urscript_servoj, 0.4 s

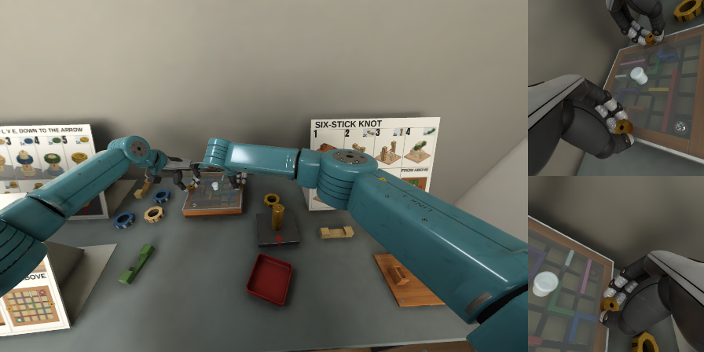R joints 90 3 -88 62 42 -88 93, 648 -47 59, 0 0 -100, 84 -54 0, 17, tips 14 30 124, 24 61 125, 6 63 125. L joints 84 20 -70 51 86 -57 -29, 681 122 59, 0 0 -100, -62 79 0, 17, tips 16 -30 124, 24 -63 126, 6 -61 125. Torso joints 237. Base. Head -14 41. Camera 179 -21 499, 73 -18 -66, -24 -97 0
servoj([1.5629, 0.0508, -1.5275, 1.0780, 0.7360, -1.5336, 1.6276]) # right
rq_move(211) # right
set_thumb([0.014, 0.030, 0.124]) # right
set_index([0.024, 0.061, 0.125]) # right
set_middle([0.006, 0.063, 0.125]) # right
servoj([1.4707, 0.3557, -1.2261, 0.8933, 1.5039, -1.0014, -0.5011]) # left
rq_move(211) # left
set_thumb([0.016, -0.030, 0.124]) # left
set_index([0.024, -0.063, 0.126]) # left
set_middle([0.006, -0.061, 0.125]) # left
set_torso([0.237])
set_base([0.000, 0.000, 0.0000])
set_head([-0.2459, 0.7167])

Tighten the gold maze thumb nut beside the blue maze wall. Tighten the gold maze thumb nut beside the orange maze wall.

servoj([1.5601, -0.0393, -1.5066, 0.9377, 0.7302, -1.6217, 1.7410]) # right
rq_move(250) # right
set_thumb([0.017, 0.046, 0.119]) # right
set_index([0.022, 0.052, 0.122]) # right
set_middle([0.006, 0.055, 0.121]) # right
servoj([1.4837, 0.2830, -1.1689, 0.7138, 1.6193, -1.1040, -0.8328]) # left
rq_move(250) # left
set_thumb([0.015, -0.044, 0.120]) # left
set_index([0.022, -0.054, 0.123]) # left
set_middle([0.006, -0.056, 0.123]) # left
set_base([0.000, 0.000, 0.0003])
